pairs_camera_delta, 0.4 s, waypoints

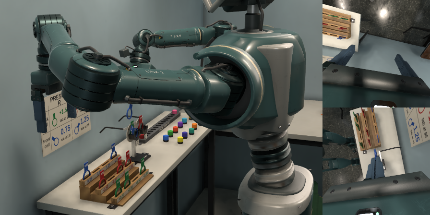R -95 -25 1568, -17 97 -19, -92 -9 37, 1. L -239 28 1108, 2 96 27, -38 26 -89, 110. Base. Camera 614, -2 -96 -27

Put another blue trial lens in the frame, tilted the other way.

R: position x=+43 y=-6 z=+83 rotation rx=-14.4 ry=-1.5 rz=+6.2 grip=-1 | L: position x=+0 y=+0 z=+0 rotation rx=-0.1 ry=+0.0 rz=+0.0
